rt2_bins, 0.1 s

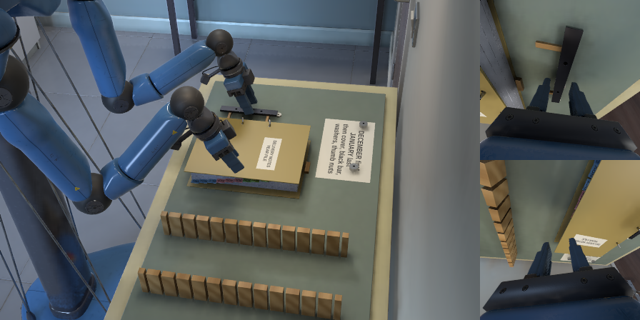R 478 1 159, 37 20 -91, -47 88 0, 36. L 439 362 46, 34 0 -94, 0 100 0, 38. Base. Camera 792 -1097 1214, -19 71 -68, 98 21 -6

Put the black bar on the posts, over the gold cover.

0 128 128 128 128 128 128 157 128 128 126 128 128 128 151 128 128 128
